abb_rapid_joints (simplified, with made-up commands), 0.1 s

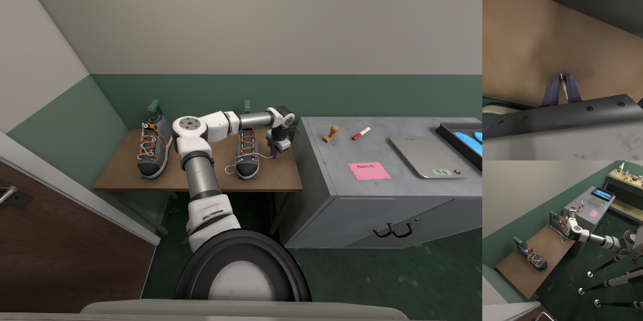R joints -29 92 101 92 88 78 -3, 770 -154 12, 1 0 -100, -86 -51 -1, 15. Torso joints 616. Base. Camera 246 0 602, 63 1 -77, 1 -100 0
MoveAbsJ [-28.8,92.3,101.1,91.5,88.3,78.5,-3.3], v10, fine, tool0;
g_MoveTo 15.3;
Set_torso [615.8];
Set_base [0.0,0.0,0.0];

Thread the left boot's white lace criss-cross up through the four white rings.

MoveAbsJ [-31.6,91.5,100.8,94.3,89.8,78.9,-3.6], v150, fine, tool0;
Set_torso [618.1];
Set_base [0.0,0.2,0.0];
